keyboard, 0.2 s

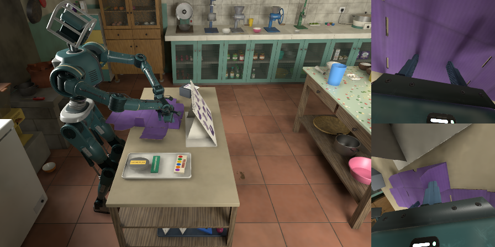R -100 924 1427, 21 86 47, -13 50 -85, 0. L -195 965 1552, 1 100 0, -3 0 -100, 70. Base. Camera 980, -1 55 83, 100 1 0

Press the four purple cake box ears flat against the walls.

R> d3 f12 w16
